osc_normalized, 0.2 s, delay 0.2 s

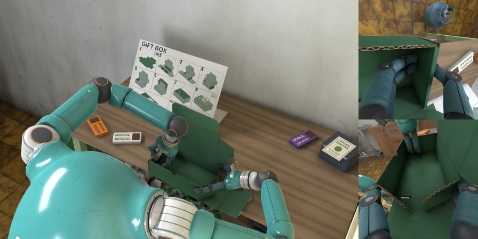R 468 -130 807, -6 91 -40, 99 1 -12, 126, tips 0 -83 141, 12 79 144, -12 78 144. L 457 74 796, 3 38 -92, 5 92 38, 10, tips 0 17 145, 12 -10 145, -12 -10 145. Base. Camera -532 -623 2032, 65 40 -65, 52 -85 0

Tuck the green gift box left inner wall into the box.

[-0.006, -0.086, 0.014, 0.000, 0.000, 0.000, -1.00, 0.000, -0.047, -0.039, 0.000, 0.055, -0.040, 0.000, 0.050, -0.040, 0.052, -0.031, -0.002, -0.109, 0.006, 0.000, 0.54, 0.000, 0.064, 0.003, 0.000, -0.071, 0.007, 0.000, -0.071, 0.006, 0.000, 0.000, 0.000]
